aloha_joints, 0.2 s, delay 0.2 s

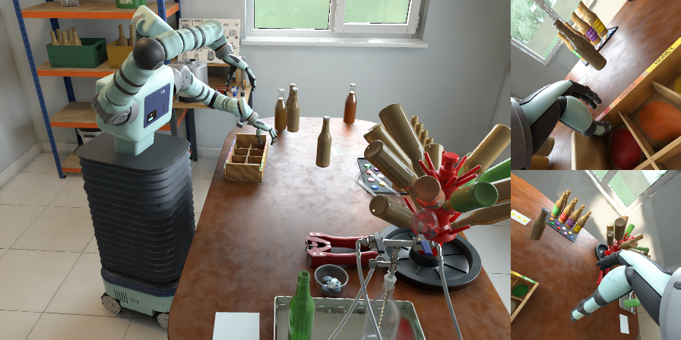R joints 142 47 -88 100 -114 99 -127, 468 6 425, 0 0 -100, 100 0 0, 81, tips 13 -10 103, 18 89 104, 3 90 105. L joints 16 55 -16 129 46 -95 86, 468 310 63, 13 4 -99, -96 -23 -13, 36, tips 13 -15 105, 20 -64 105, 5 -63 105. Torso joints 194. Base. Camera 1010 -1343 899, -30 82 -49, 94 34 0
[0.274, 0.951, -0.280, 2.244, 0.809, -1.664, 1.498, 0.44, 0.013, -0.015, 0.105, 0.020, -0.064, 0.105, 0.005, -0.063, 0.105, 2.471, 0.823, -1.530, 1.746, -1.984, 1.731, -2.223, 1.00, 0.013, -0.010, 0.103, 0.018, 0.089, 0.104, 0.003, 0.090, 0.105, 0.194, 0.000, 0.000, 0.000]

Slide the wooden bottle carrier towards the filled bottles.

[0.256, 0.931, -0.307, 2.213, 0.743, -1.609, 1.480, 0.44, 0.013, -0.015, 0.105, 0.020, -0.064, 0.106, 0.005, -0.064, 0.106, 2.471, 0.823, -1.530, 1.746, -1.984, 1.731, -2.223, 1.00, 0.013, -0.010, 0.103, 0.018, 0.089, 0.104, 0.003, 0.090, 0.105, 0.194, 0.000, 0.000, 0.000]
